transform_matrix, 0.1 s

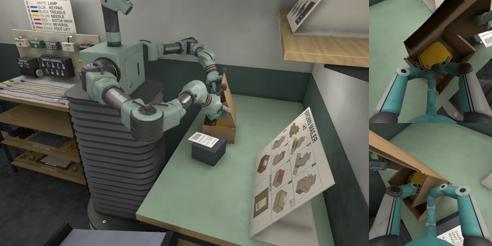R 531 -23 156, 45 63 -63, 31 -77 -55, 3, tips 0 -15 136, 7 3 130, -4 4 131. L 514 141 151, 45 -51 -73, -31 -86 41, 7, tips 0 10 134, -5 -4 128, -17 -6 127. Base. Camera 571 -1003 645, -19 85 -49, 98 22 1
right matrix: 0.836 0.309 0.452 0.531 -0.057 -0.772 0.633 -0.023 0.545 -0.555 -0.628 0.156; gripper: 0.003; thumb: 0.000 -0.015 0.136; index: 0.007 0.003 0.130; middle: -0.004 0.004 0.131
left matrix: 0.838 -0.311 0.449 0.514 -0.043 -0.857 -0.513 0.141 0.544 0.410 -0.732 0.151; gripper: 0.007; thumb: 0.000 0.010 0.134; index: -0.005 -0.004 0.128; middle: -0.017 -0.006 0.127
base: 0.000 0.000 0.000

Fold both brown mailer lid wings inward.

right matrix: 0.838 0.313 0.446 0.526 -0.050 -0.771 0.635 -0.021 0.543 -0.555 -0.631 0.149; gripper: 0.000; thumb: 0.000 -0.003 0.126; index: -0.005 -0.003 0.123; middle: 0.005 -0.003 0.123
left matrix: 0.843 -0.311 0.440 0.509 -0.050 -0.858 -0.511 0.143 0.536 0.409 -0.739 0.142; gripper: 0.000; thumb: 0.000 0.001 0.126; index: -0.007 0.004 0.125; middle: -0.013 -0.008 0.128
